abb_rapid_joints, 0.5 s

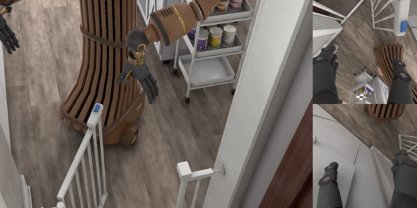R joints -14 0 124 0 -110 -90, 348 -237 837, 0 0 -100, 0 100 0, 126, tips 0 -75 145, 23 74 147, 0 74 147, -23 74 147. L joints -33 73 126 57 -73 127, 319 413 885, 1 1 -100, 1 -100 -1, 126, tips 0 76 145, 23 -74 147, 0 -74 147, -23 -74 147. Torso joints 826. Camera 1265 957 2075, -59 -28 -76, -49 87 5
T_ROB_R: MoveAbsJ [-13.6,0.0,123.6,0.0,-110.0,-90.0], vmax, fine, tool0;
T_ROB_R: g_MoveTo 126.1;
T_ROB_R: Set_thumb [0.0,-75.3,145.1];
T_ROB_R: Set_index [23.0,73.6,146.7];
T_ROB_R: Set_middle [0.0,73.6,146.7];
T_ROB_R: Set_ring [-23.0,73.6,146.7];
T_ROB_L: MoveAbsJ [-32.7,73.4,126.1,56.9,-72.7,127.3], vmax, fine, tool0;
T_ROB_L: g_MoveTo 126.1;
T_ROB_L: Set_thumb [0.0,75.7,144.9];
T_ROB_L: Set_index [23.0,-74.1,146.5];
T_ROB_L: Set_middle [0.0,-74.1,146.5];
T_ROB_L: Set_ring [-23.0,-74.1,146.5];
Set_torso [825.8];

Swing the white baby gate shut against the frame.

T_ROB_L: MoveAbsJ [-18.9,47.6,125.2,41.0,-93.9,119.9], vmax, fine, tool0;
